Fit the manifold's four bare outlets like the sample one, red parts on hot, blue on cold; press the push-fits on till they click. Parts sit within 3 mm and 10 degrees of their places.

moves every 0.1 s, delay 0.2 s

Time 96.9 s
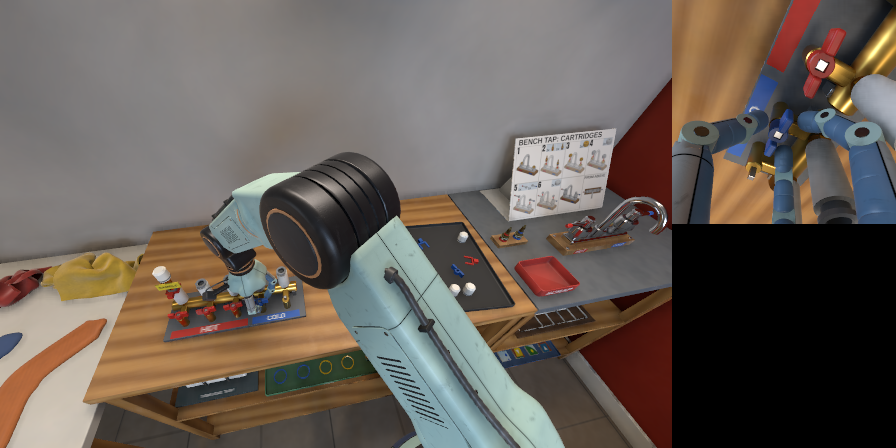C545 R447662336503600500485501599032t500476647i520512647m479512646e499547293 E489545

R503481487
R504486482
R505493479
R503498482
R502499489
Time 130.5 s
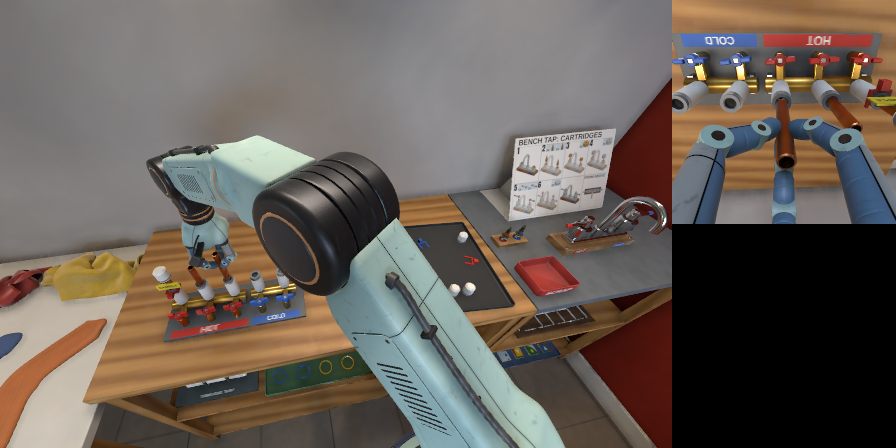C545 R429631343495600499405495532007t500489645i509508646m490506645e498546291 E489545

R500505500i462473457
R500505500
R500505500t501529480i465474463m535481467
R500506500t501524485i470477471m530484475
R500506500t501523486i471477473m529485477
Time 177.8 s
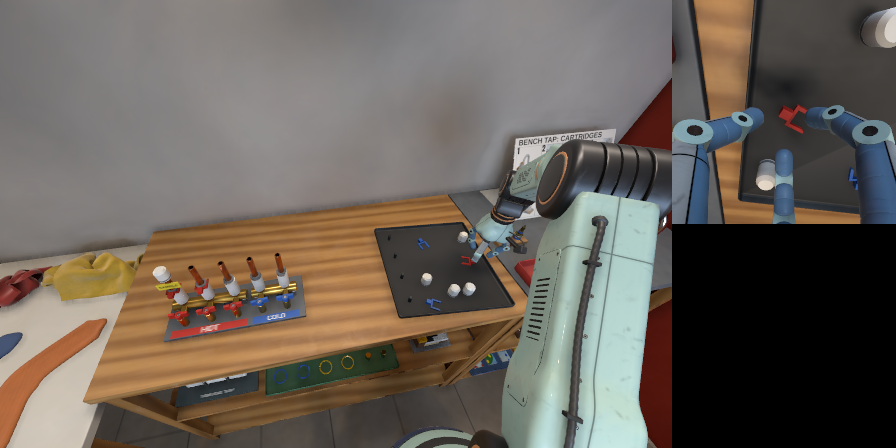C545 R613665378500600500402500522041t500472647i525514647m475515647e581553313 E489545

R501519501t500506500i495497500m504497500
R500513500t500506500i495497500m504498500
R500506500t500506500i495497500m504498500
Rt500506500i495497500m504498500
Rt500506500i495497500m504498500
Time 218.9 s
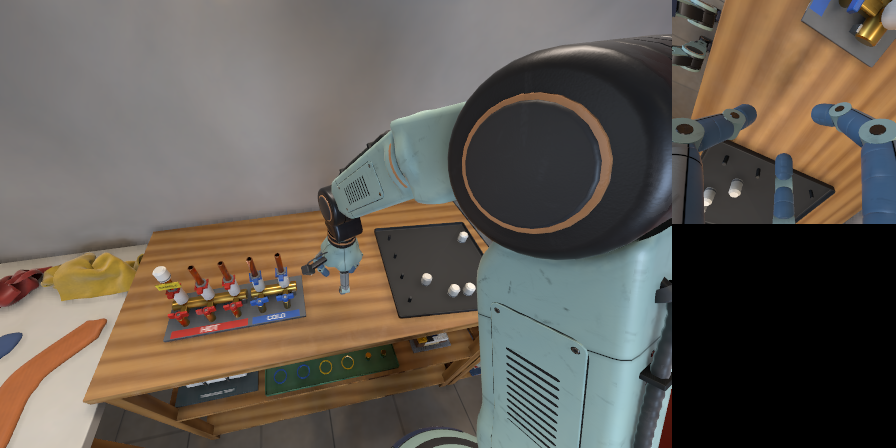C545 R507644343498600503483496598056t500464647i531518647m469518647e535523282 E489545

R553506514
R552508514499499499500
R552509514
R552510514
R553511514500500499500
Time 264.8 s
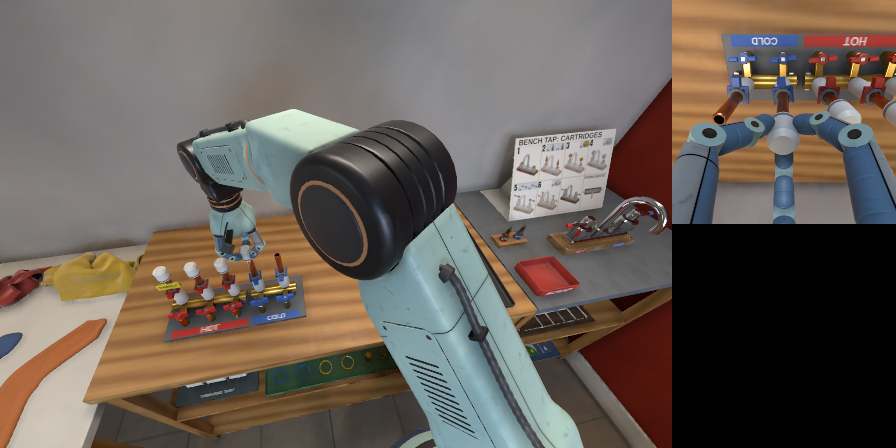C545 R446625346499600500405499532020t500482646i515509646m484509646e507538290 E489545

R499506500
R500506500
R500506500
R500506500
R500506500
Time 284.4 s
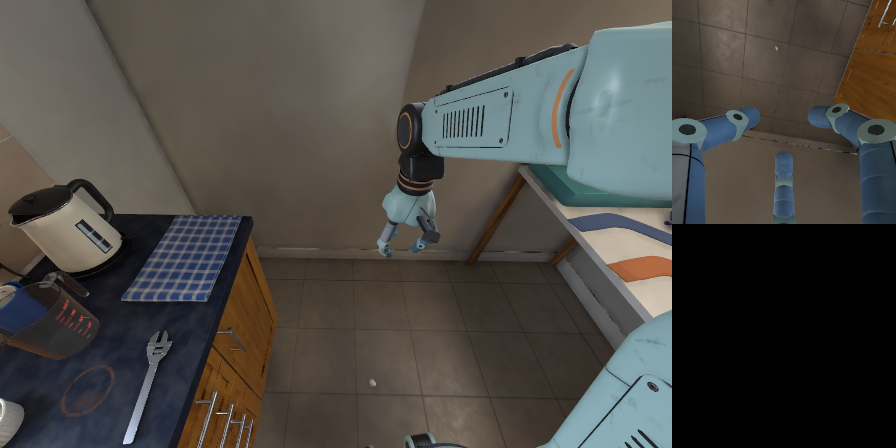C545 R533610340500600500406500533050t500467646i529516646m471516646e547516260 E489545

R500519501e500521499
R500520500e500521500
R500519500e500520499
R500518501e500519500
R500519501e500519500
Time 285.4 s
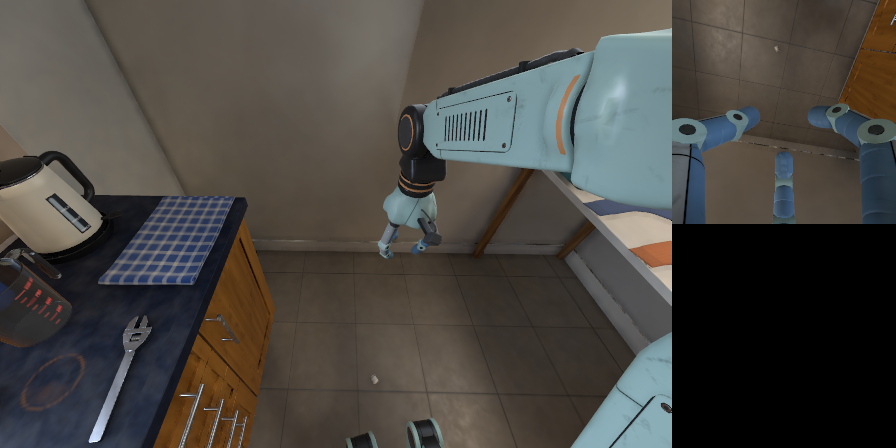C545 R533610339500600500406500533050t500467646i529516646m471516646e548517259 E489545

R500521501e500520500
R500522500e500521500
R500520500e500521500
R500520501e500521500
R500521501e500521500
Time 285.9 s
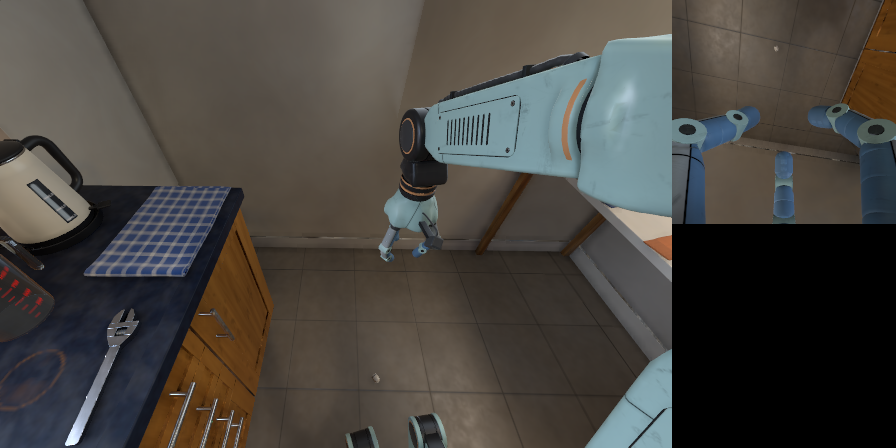C545 R534610337500600500406500533050t500467646i529516646m471516646e548517257 E489545

R500522500e500522500
R500520500e500521499
R500521500e500522500
R500521500e500522500
R500522500e500522500
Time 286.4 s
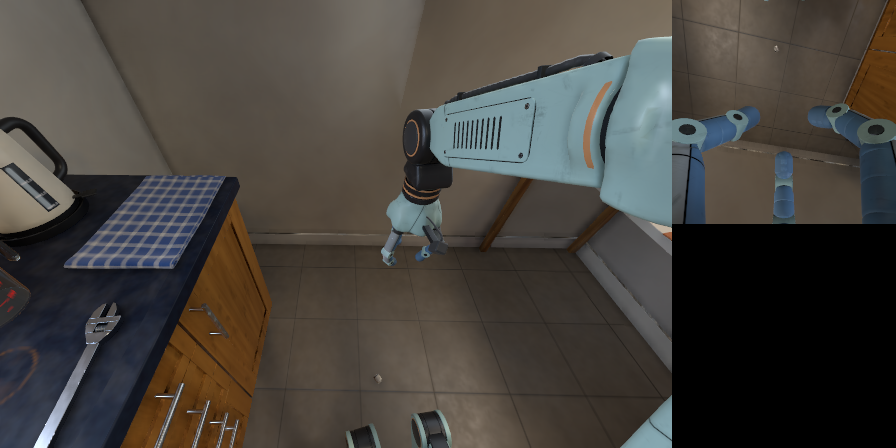C545 R534609334500600500406500533050t500467646i529516646m471516646e549515254 E489545

R500519500e500520499
R500518500e500519499
R500518499e500519499
R500516499e500518498
R500513499e500515498
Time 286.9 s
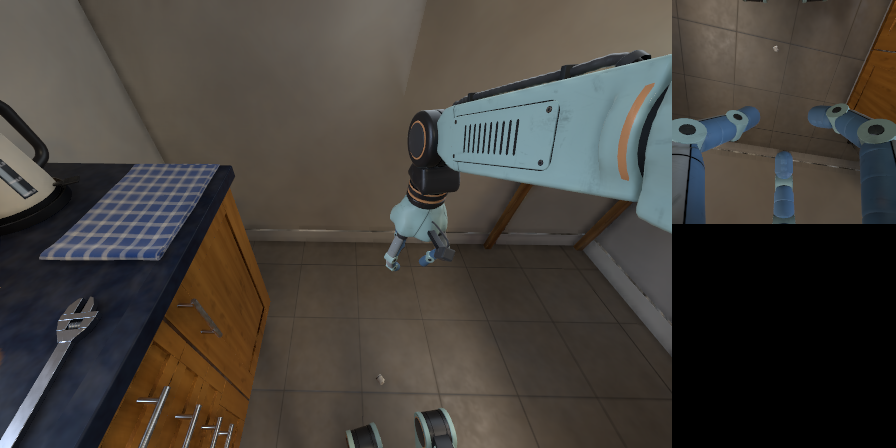C545 R535608329500600500406500533050t500467646i529516646m471516646e549515249 E489545

R500509500e500509499
R500505500e500504500
hold
hold
R500502501
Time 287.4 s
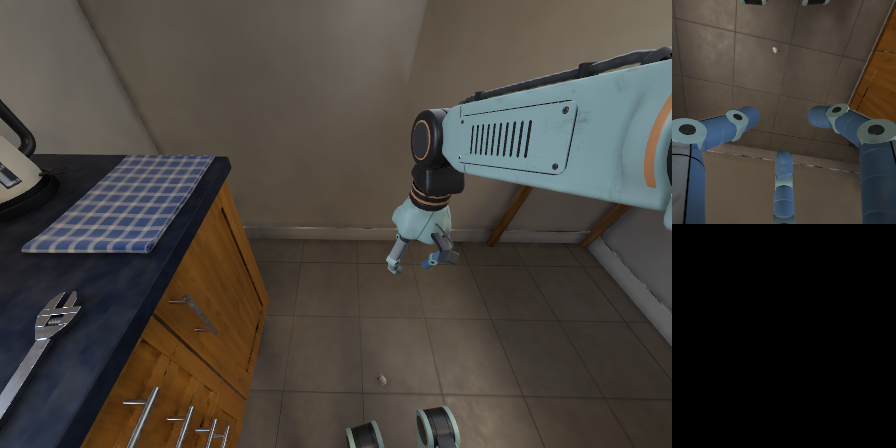C545 R536607328500600500406500533050t500467646i529516646m471516646e550514247 E489545

R499508502
R499516504
R499529507
R498541509
R498548510
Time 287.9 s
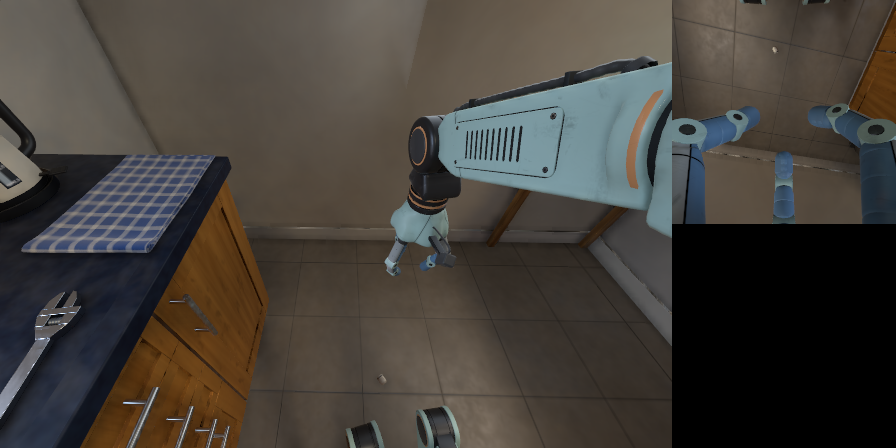C545 R535612329500600500406500533050t500467646i529516646m471516646e549515252 E489545

R498551511501500500500
R498552511
R498552509
R498552508
R498551508
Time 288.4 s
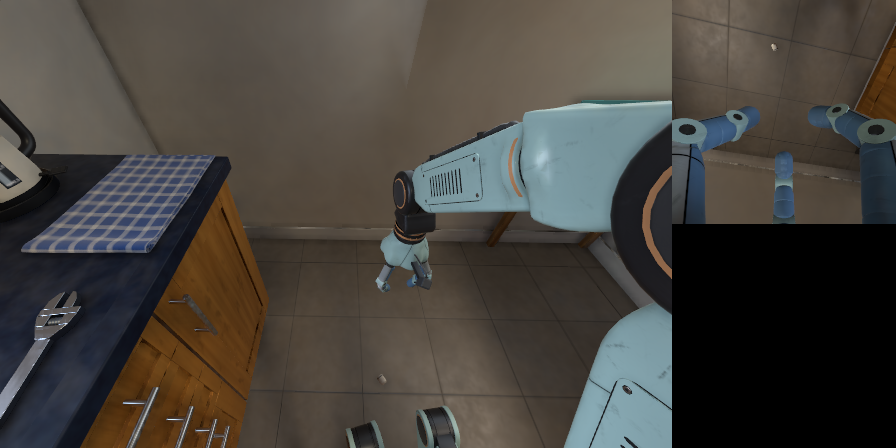C545 R534639335500600500406500533050t500467646i529516646m471516646e546522271 E489545

R498553507
R499552507
R499552506
R499552505
R499553504
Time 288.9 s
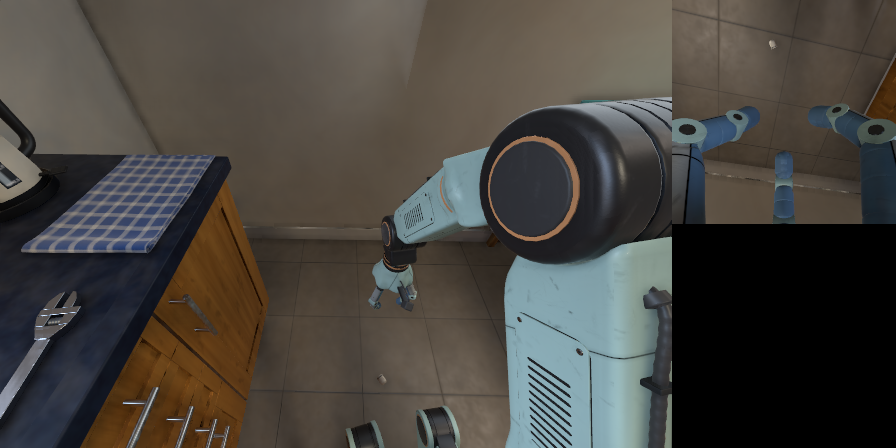C545 R533667339500600500406500533050t500467646i529516646m471516646e542536291 E489545

R499552504
R499553503
R499553502
R499552502
R500553501
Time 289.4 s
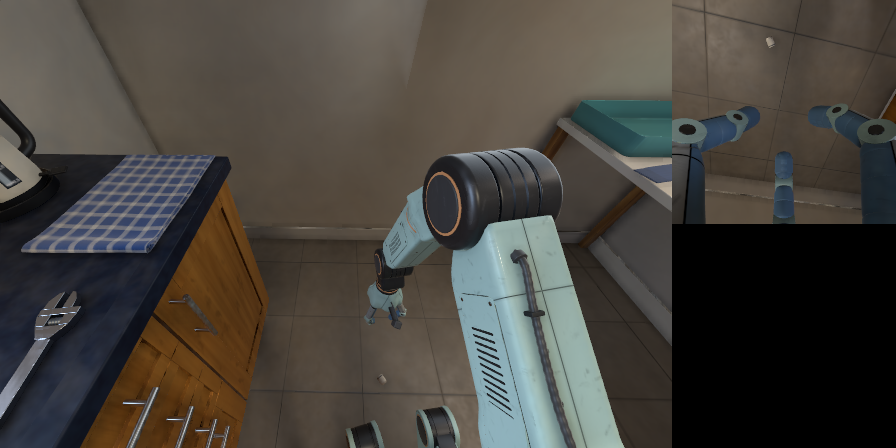C545 R533696341500600500406500533050t500467646i529516646m471516646e539557308 E489545

R500553500
R500553499
R500552498
R500552497
R500552497
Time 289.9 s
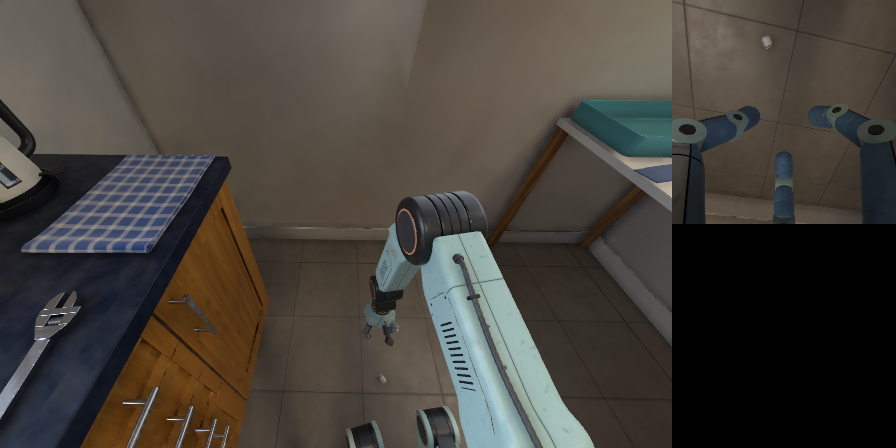C545 R532726341500600500406500533050t500467646i529516646m471516646e537582319 E489545

R500552496
R501552495
R501553495
R501552495
R501550493
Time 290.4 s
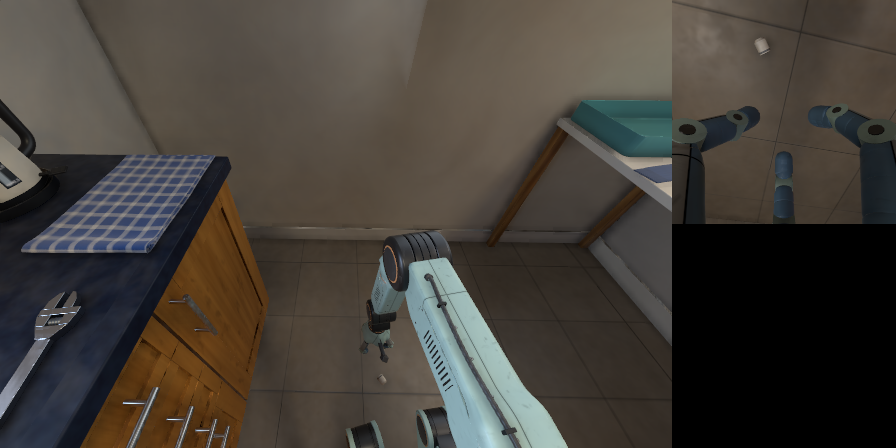C545 R532752339500600500406500533050t500467646i529516646m471516646e537604321 E489545

R501544493
R501536495
R500525496
R500516497
R500507499
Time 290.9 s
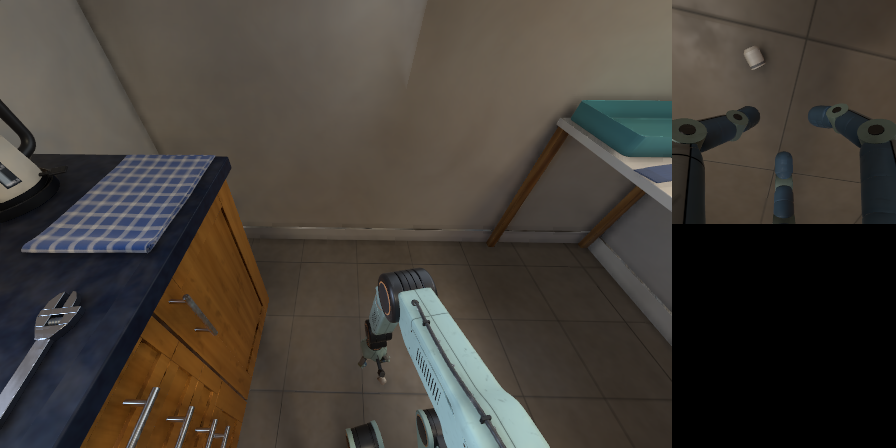C545 R533778336500600500406500533050t500467646i529516646m471516646e537632318 E489545

R500502500
hold
hold
R502502499500503500500t500504500i496498500m504498500
R504505498500505500500
R508510496500509500500
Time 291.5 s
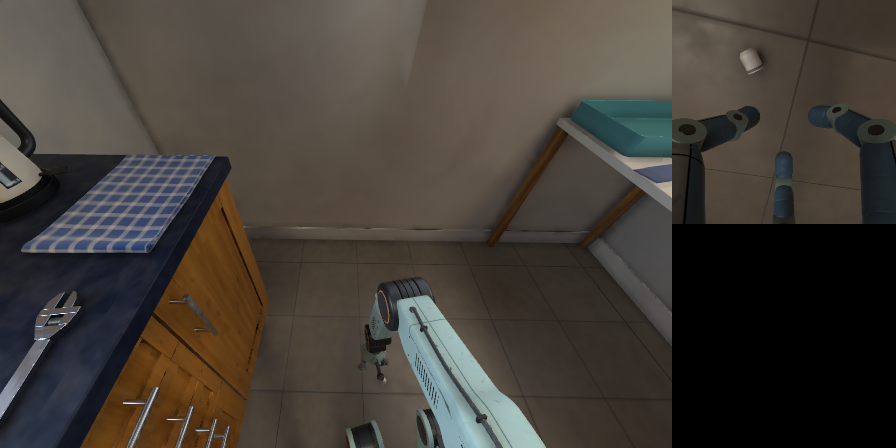C545 R533781336500600501406500534050t500467646i529516646m471516646e537634317 E489545

R511514494500513500500t500507498i491495497m510494497
R513517492500516500500t500499500i499500500m501500500
R514518492500517500500t500508498i490494496m510494496
R514519491500517500500t500498502i503502502m496502502
R514518492500516500500
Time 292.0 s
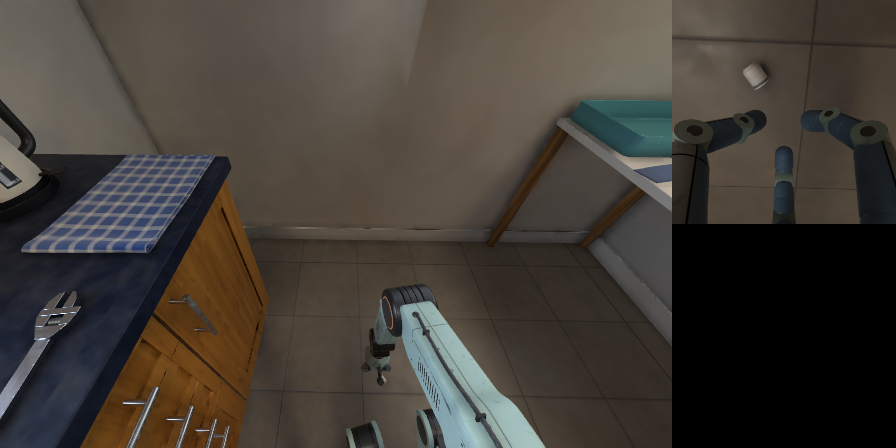C545 R538787333500600500414500551034t500474645i521512645m479512645e540639316 E489545

R514518492500516500500
R513518492500516499500t500498500
R512516494500514499500m499501500
R510512495500512500500
R506508496500508500500
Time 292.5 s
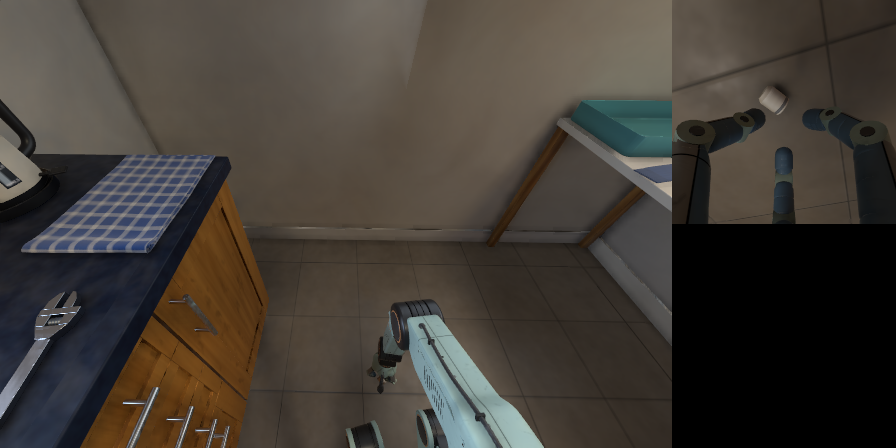C545 R546798328500600500436500577040t500472647i524514647m476514647e547651311 E489545

R504505497500504500500
R502503499501502500500
hold
R500500500500500500500
hold
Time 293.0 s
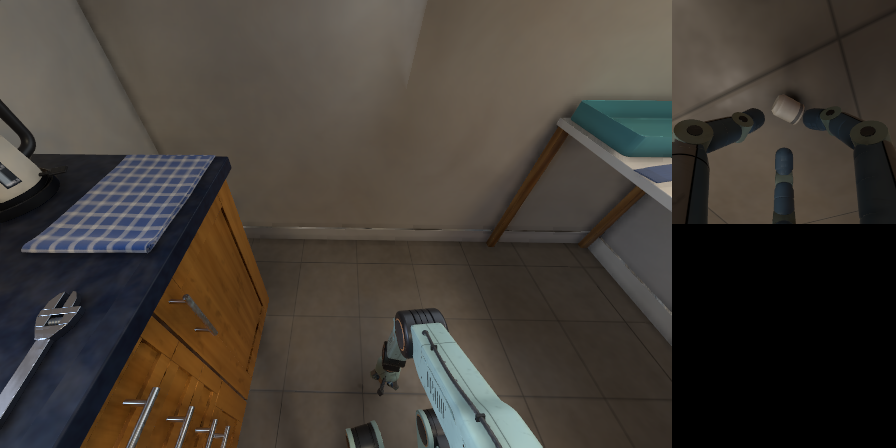C545 R549802327500600500445500583040t500472646i524514647m476514647e548654310 E489545

R500501500
R500507499
R500515498
R500522498
R500526499
R500522499
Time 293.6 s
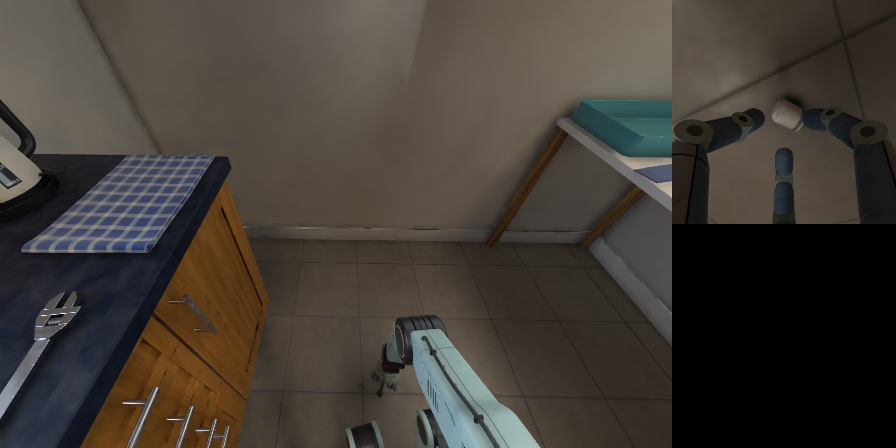C545 R549807326500600500445500583040t500472646i524514647m476514647e549660305 E489545

R500514500
R499507500
hold
hold
hold
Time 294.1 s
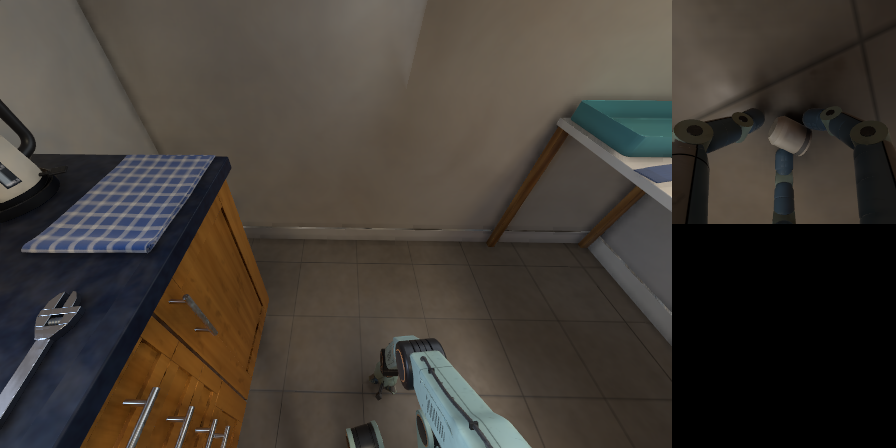C545 R548814326500600500445500583040t500472646i524514647m476514647e549669298 E489545

R501500500t500504500i496497500m504497500
hold
Rt500504500i496497500m504497500
Rt500504500i495497500m505497500
Rt500504500i495498500m505498500
Rt500504501i499500500m501500500
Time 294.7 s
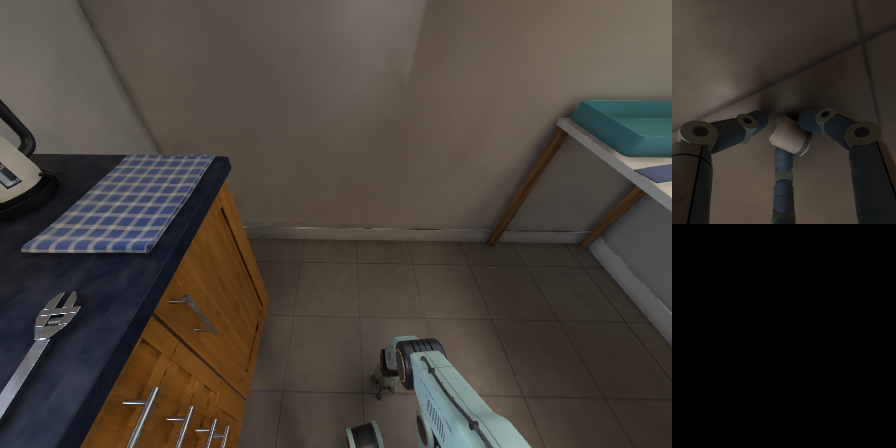C545 R549814326500600500445500583031t500476646i520511647m479511647e549669298 E489545

Rt500504500
R500501500t500505500
Rt500506499
Rt500503500
Rt500505498i490494496m510495496
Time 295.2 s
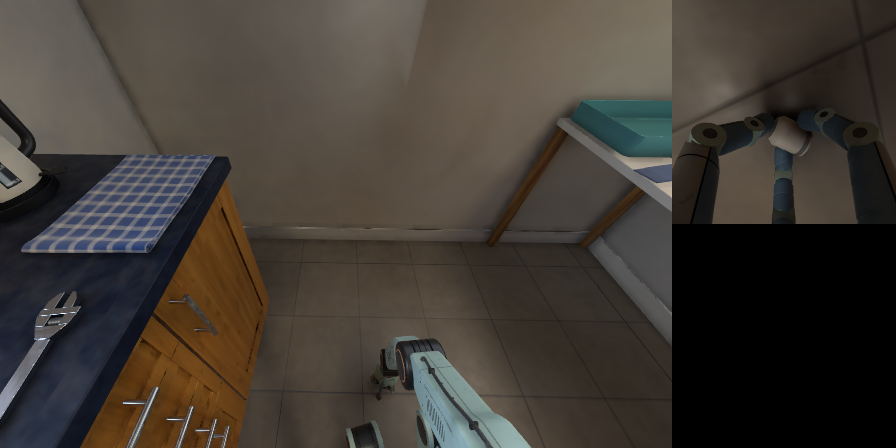C545 R549814326500600500445500583027t500483647i520511647m480511647e549669298 E489545

Rt500509495i483490491m517490491
Rt500511494i480489490m519489490
Ri481491490m518491491
hold
Ri482492491
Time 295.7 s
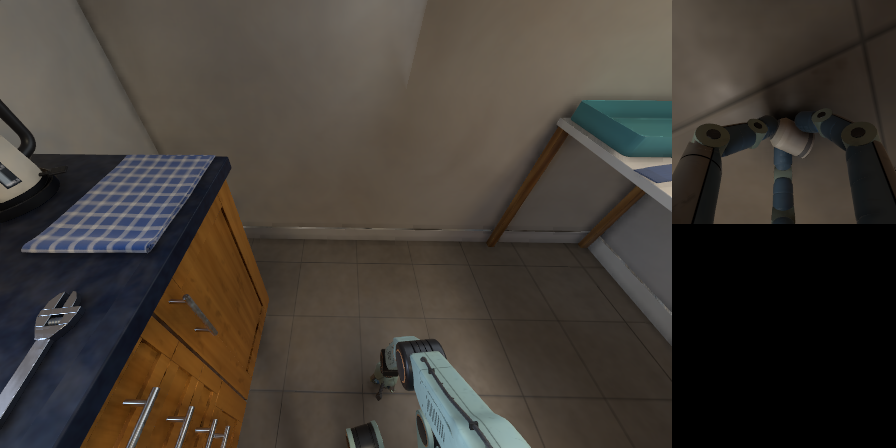C545 R549814326500600500445500583021t500485646i518509646m482509646e549670298 E489545

R500498500
R500492500
R500485500
R500480503
R499477505500499500500
R496468510500497501500
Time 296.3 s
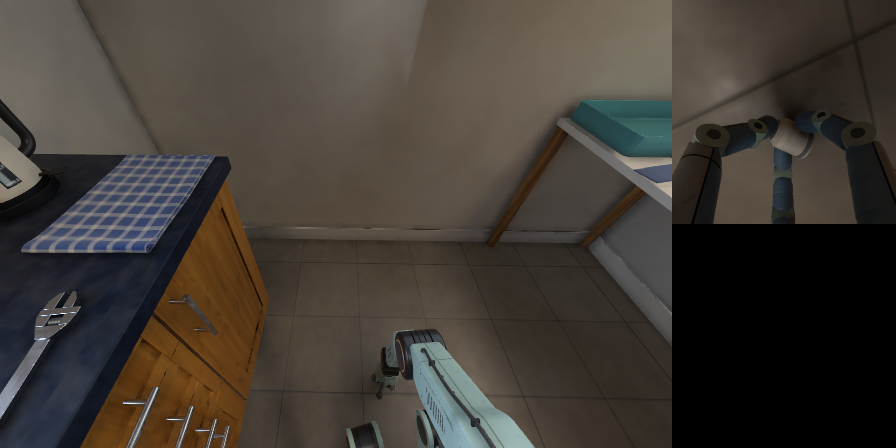C545 R549809326500600500445500583021t500485646i518509646m482509646e549662304 E489545

R494458515500496501500
R494452516499495500500t500511494i480492490m519493491
R494449516499495500500t500513493i478491488m522491489
R494448515499495500500t500515492i476489486m524490487
R494448514499495500500i475488485m525489486
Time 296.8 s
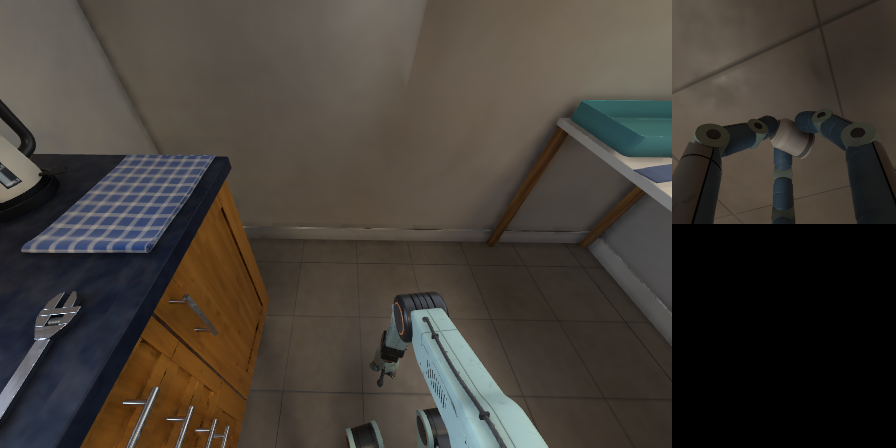C545 R546786334500600501439499579021t500486645i518510646m482510646e546638317 E489545

R494446513500495500500
R494447511499495500500i474489485
R494447510499495500500
R495447509499495500500
R496447508499495500500
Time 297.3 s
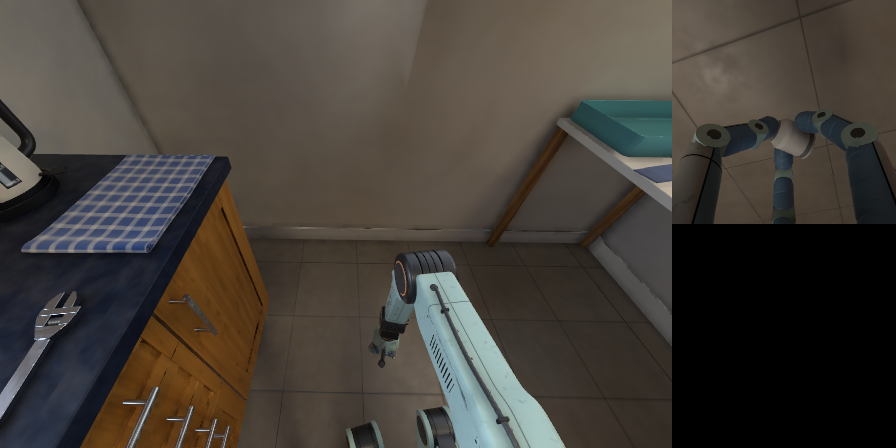C545 R542757341500600501431499573020t500486645i518510646m482510646e544609322 E489545

R496447507499495500500
R495447505499496500500
R495446504500496500500
R496446503500495500500
R496446502499495500500
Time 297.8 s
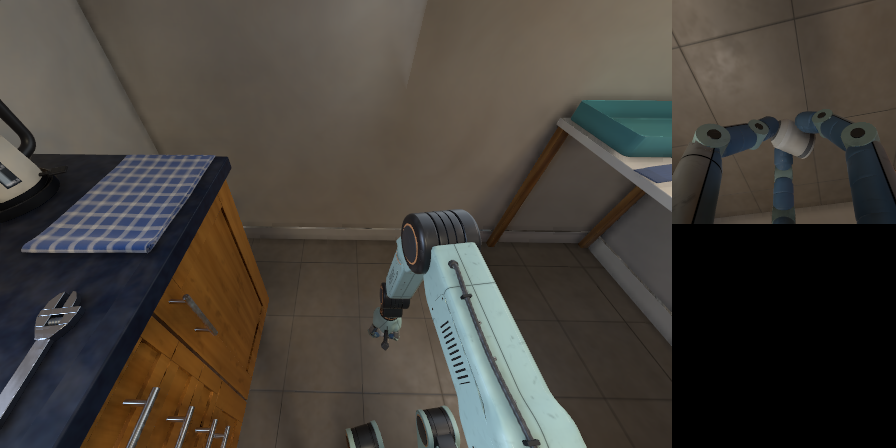C545 R540727344499600501425499566020t500486645i518510646m482510646e542581319 E489545

R496446501499495500500
R496446500499495500500
R496446498499495500500
R496445497499495500500
R497446496499495500500i473490485m525490486
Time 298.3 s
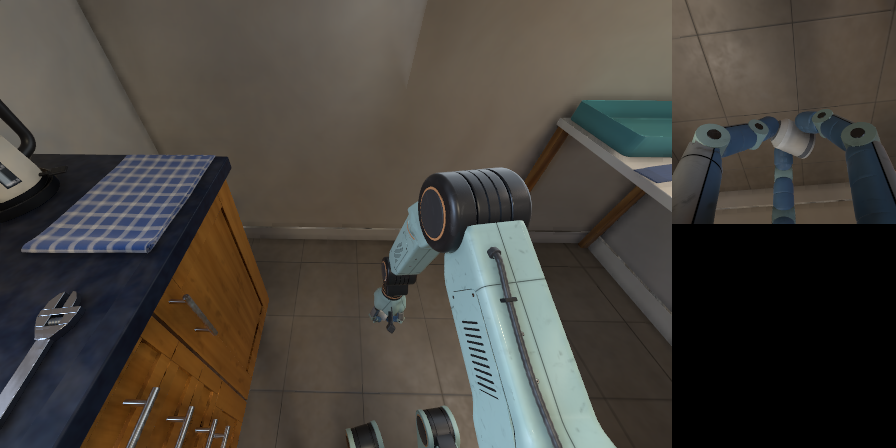C545 R538697344499600501419499559020t500486645i518510646m482510646e542555308 E489545

R497446496499495500500
R497446495500495500500
R498445494500495500500
R498445492499495500500
R497447491499495500500
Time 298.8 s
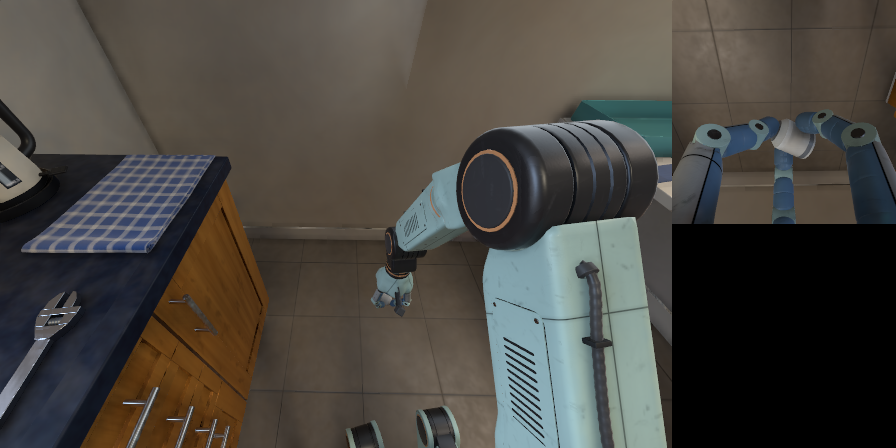C545 R536667341499600501414499551020t500487645i518510646m482510646e544534290 E489545

R497448492499495500500
R498447491499495500500t500513493i473489484m526491485
R498447490499495500500
R498446489499495500500
R498448489499495500500
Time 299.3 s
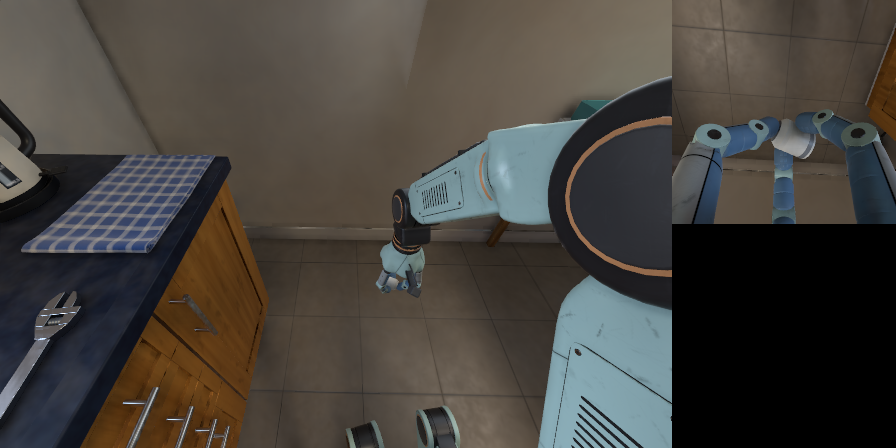C545 R535638335499600501410499543020t500487645i518510646m482510646e546521268 E489545

R499448489500495500500
R499453490500496500500
R499461492499496500500
R499473494
R499484496499499500500
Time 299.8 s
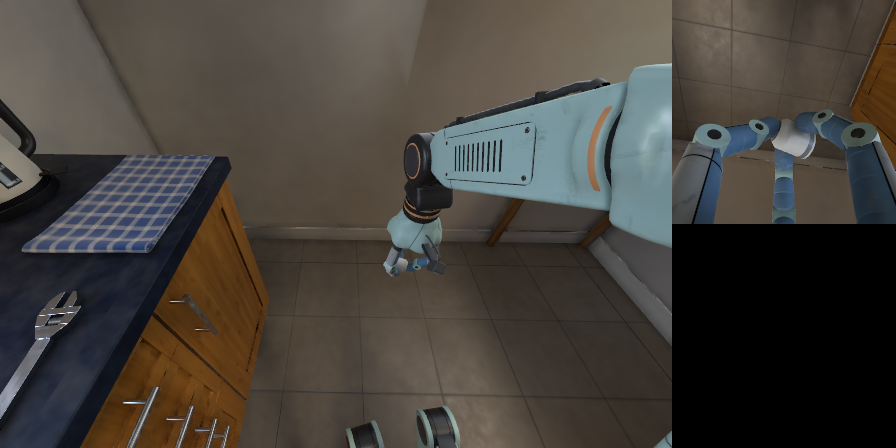C545 R535613330499600501407499536020t500487645i518510646m482510646e549515253 E489545

R500493498t500510495i476492487m523492488
R500498500t500506497i479494490m520495491
Ri479493489m520494490
hold
Ri478493489
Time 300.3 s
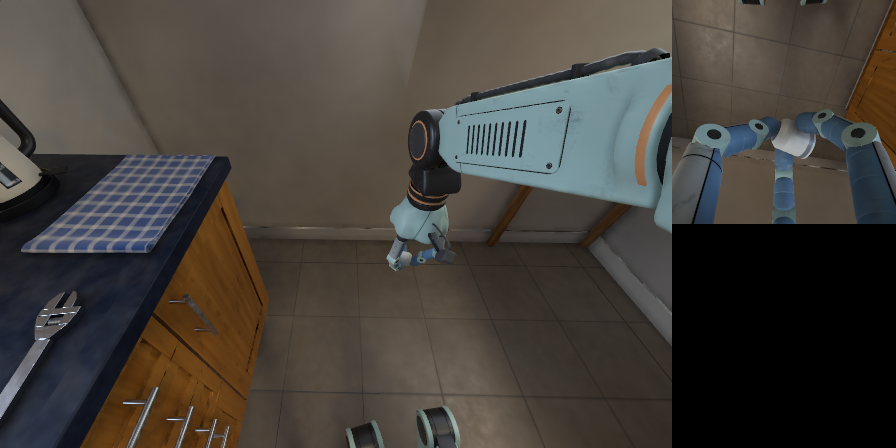C545 R535607328499600500406500534021t500486645i518510646m482510646e550514248 E489545

R500498500
R500495500e500496500
R500490500e500491499
R500486500e500487499
R500482500e500484498
R500477499e501481497
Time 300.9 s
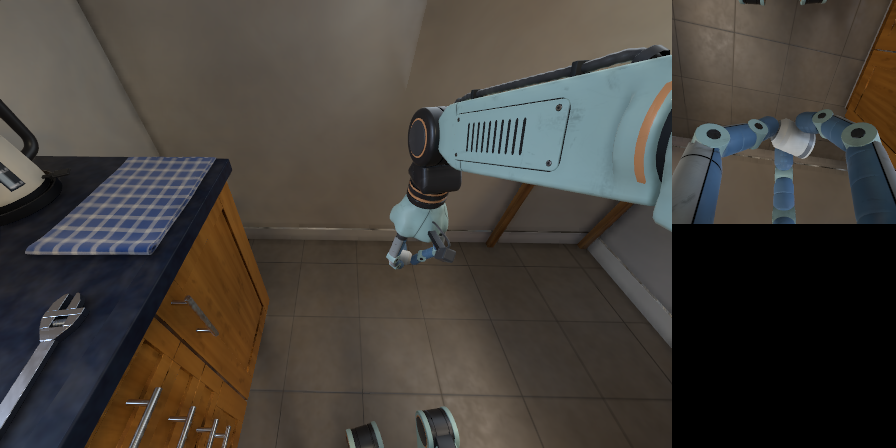C545 R534606329499600500406500534021t500486645i518510646m482510646e549514249 E489545

R500474499e501479497
R500473500e501478497
R500478500e500479499
R500479500e500479499
R500480500e500479500
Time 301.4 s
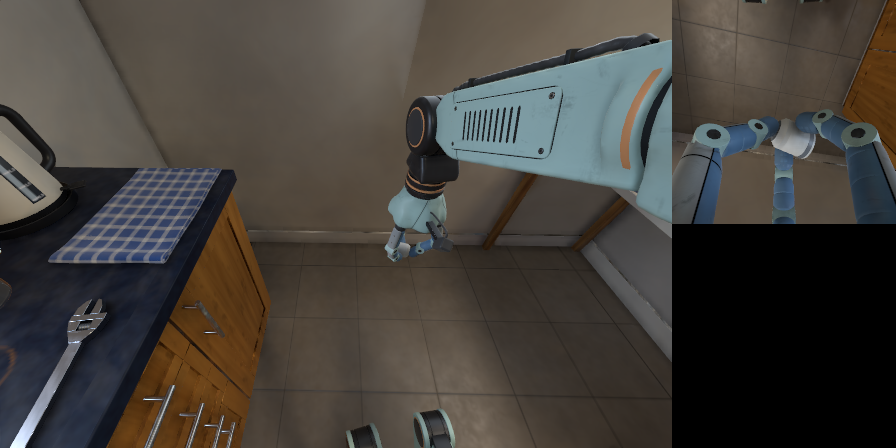C545 R534604332499600500406500534021t500486645i518510646m482510646e549514251 E489545

R500480501501500500500e500478500
R500480501e500478500
R500479500t500506497i478493488m522494489e500479500
R500479500e500479500
R500481500e500479501
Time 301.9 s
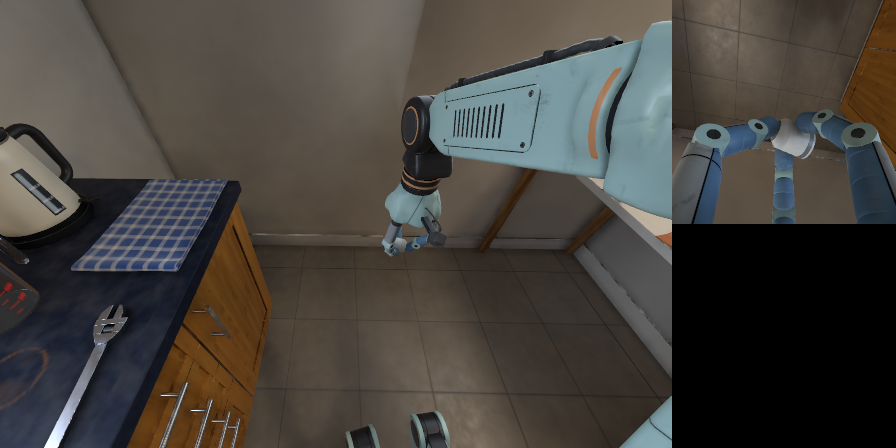C545 R533605336500600501406499534021t500486645i518510646m482510646e548515255 E489545

R500481501e500480501
R500480501e500480501
R500481500e500480501
R500480500e500480500
R500480500e500481500
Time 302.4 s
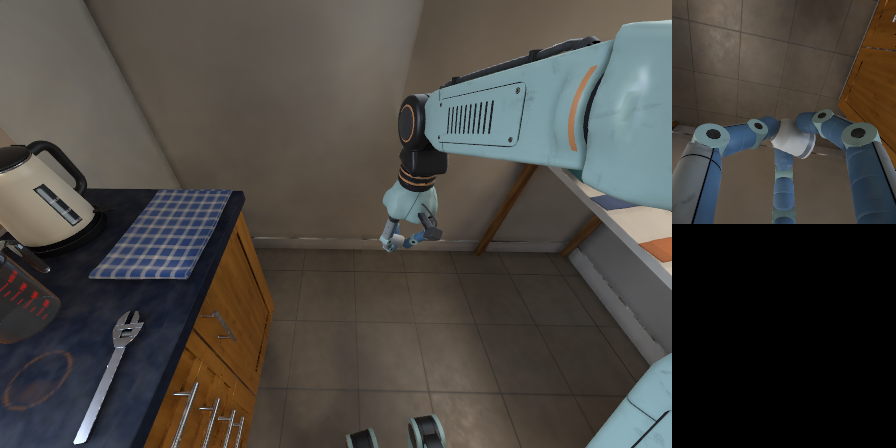C545 R533606339500600501406499534021t500486645i518510646m482510646e548515258 E489545

R500480501e500481501
R500480501e500481501
R500479501e500480500
R500479500t500505498i477493488e500480500
R500479500e500479500
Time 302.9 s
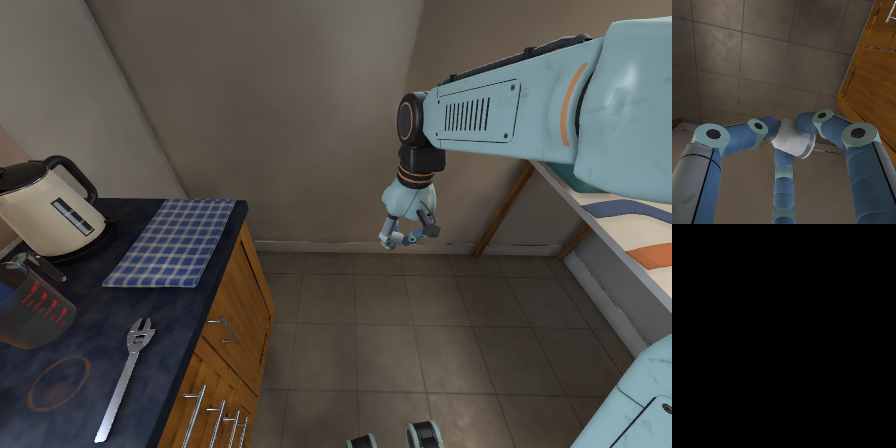C545 R532606340500600501406499534021t500486645i518510646m482510646e548515259 E489545

R499480500e500480501
R499479501e500479501
R500479500e500478501
R500479500e500477501
R500479501e500477501
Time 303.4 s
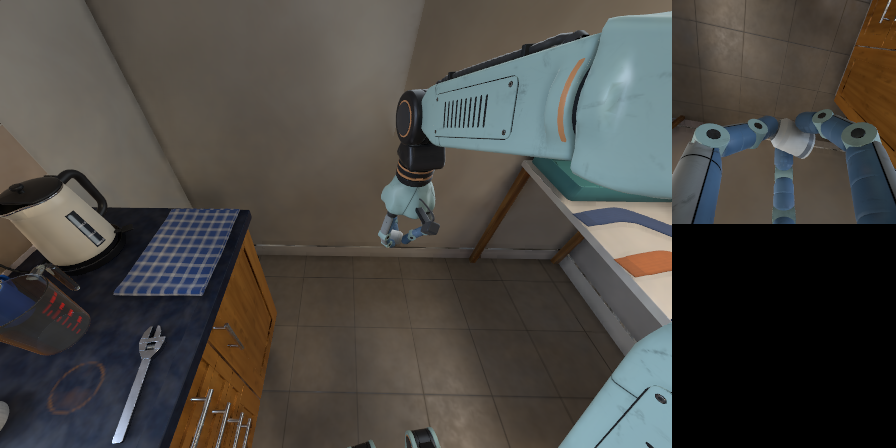C545 R532605341500600501406499534021t500485645i518510646m482510646e548515260 E489545

R500480500e500477501
R500482500e500476502
R500486500e499476504
R500491500e499482503
Re500490502
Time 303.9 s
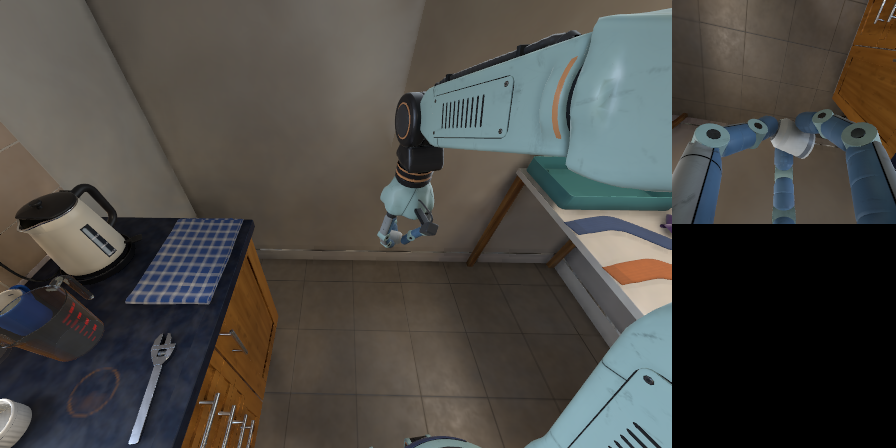C545 R532607342500600501406499534021t500485645i518510646m482510646e547515262 E489545

R500500498499500500500
hold
hold
Rt500505498
hold
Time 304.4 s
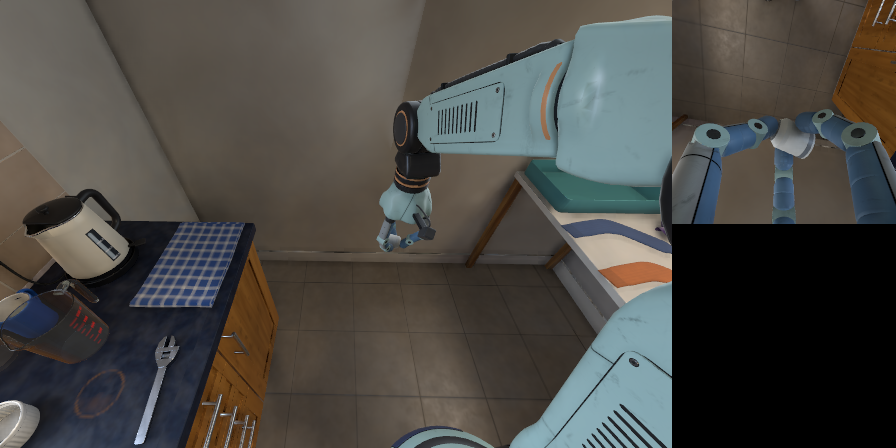C545 R532609342500600500406500534021t500485645i518510646m482510646e547515263 E489545

Ri476494488
B500499498
B499497496
R501499500m523495489 B498495494
B498493492
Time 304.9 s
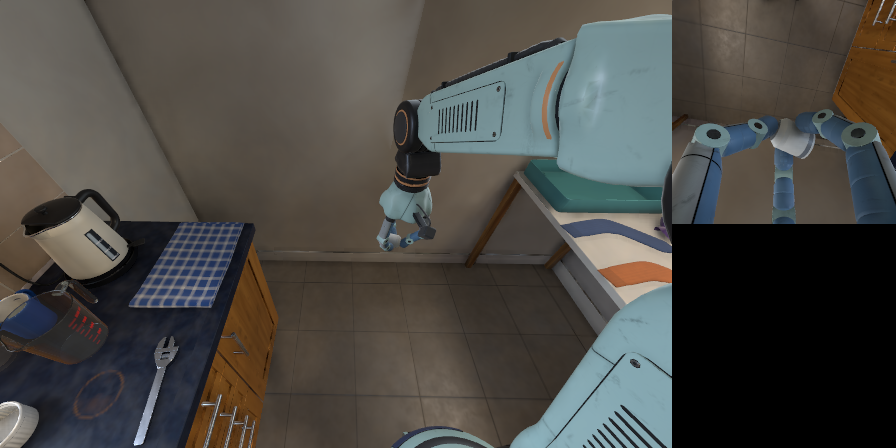C545 R532609342500600500406500534021t500485645i518510646m482510646e547514262 E489545

B498491489
B497489486
B497488484
B496486482
B496485480
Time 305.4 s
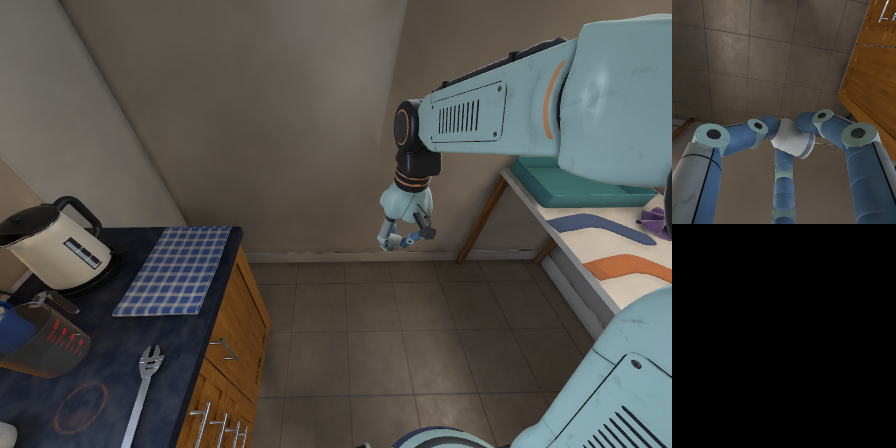C545 R532609342500600500406500534021t500485645i518510646m482510646e547514262 E489545

B495483478
B495481476
B494479473
B494478471
B493477470
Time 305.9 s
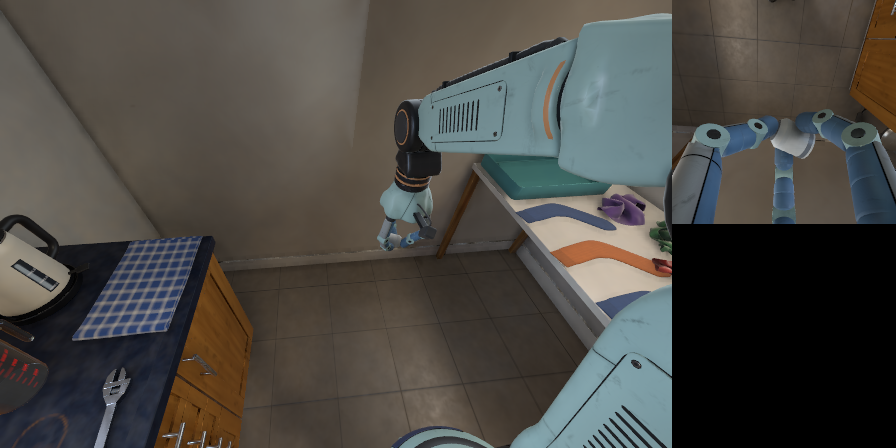C545 R532609342500600500406500534021t500485645i518510646m482510646e547514262 E489545

B493475468
B493474466
B492473464
B491471462
B491470461
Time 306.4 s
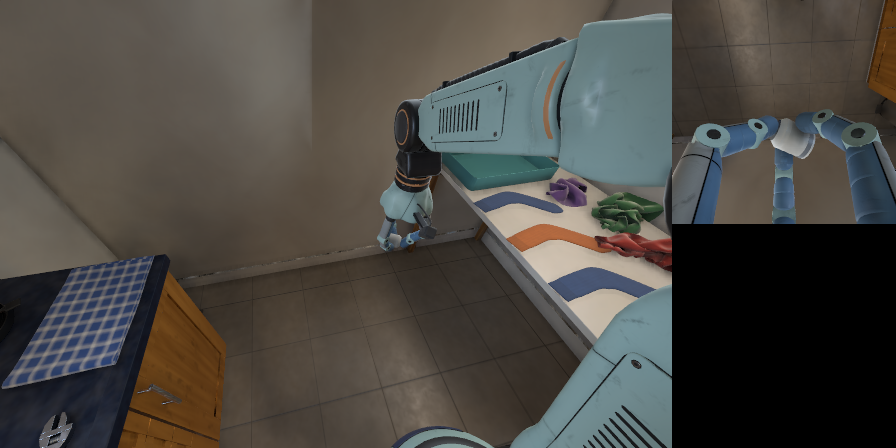C545 R532609342499600500406500534021t500485645i518510646m482510646e547514262 E489545

B491469460
B490467458
B490466457
B490466456
B489465454
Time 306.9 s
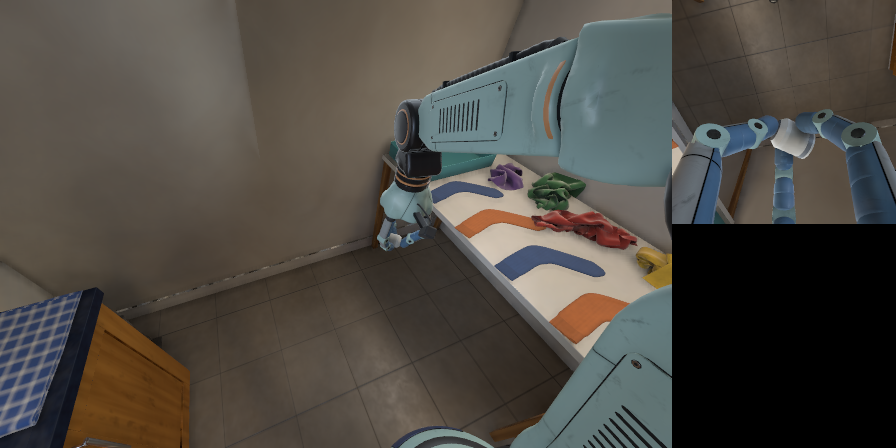C545 R532609342499600500406500534021t500485645i518510646m482510646e547514262 E489545

B489464453
B489463451
B489463451
B488462450
B488461450
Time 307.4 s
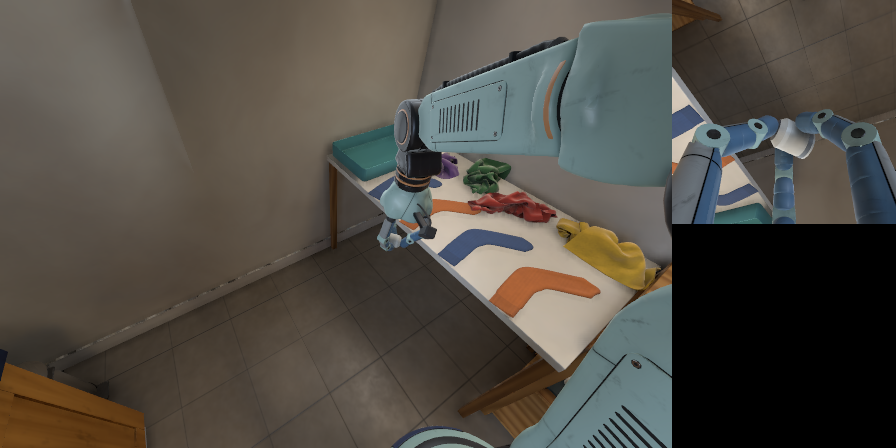C545 R532609342499600500406500534021t500485645i518510646m482510646e547514262 E489545

B488460449
B488460448
B488460448
B488460448
B487460447
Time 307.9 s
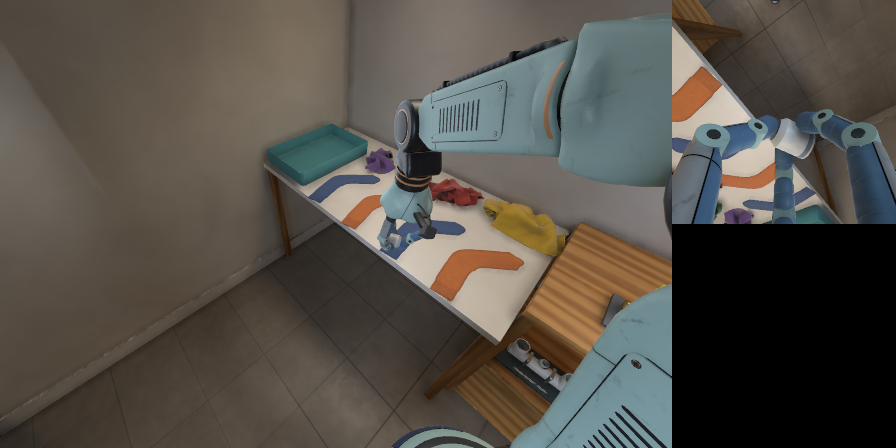C545 R532609342499600500406499534021t500485645i518510646m482510646e547514262 E489545

B487461448
B488460448
B488460448
B488460447
B488460448
